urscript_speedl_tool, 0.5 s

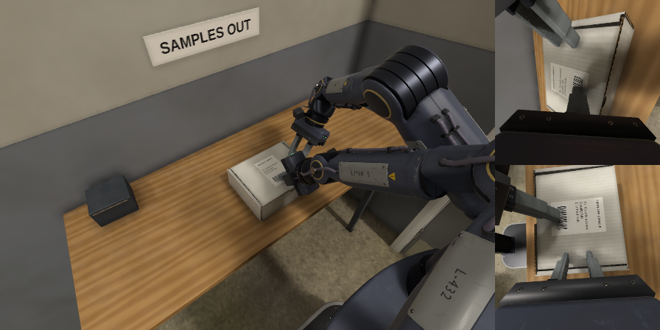R 133 561 562, -39 88 -27, -57 0 82, 33. L 81 562 475, -37 76 54, 42 65 -63, 0. Base. Camera 650, -4 73 69, 100 5 0

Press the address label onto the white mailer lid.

speedl(in_tool([0.016, -0.007, -0.069, -0.02, -0.01, 0.07]), a=5) # right
rq_move(178) # right
speedl(in_tool([-0.010, -0.026, -0.058, -0.01, -0.02, -0.05]), a=5) # left
rq_move(255) # left
set_base([0.000, 0.000, 0.000])
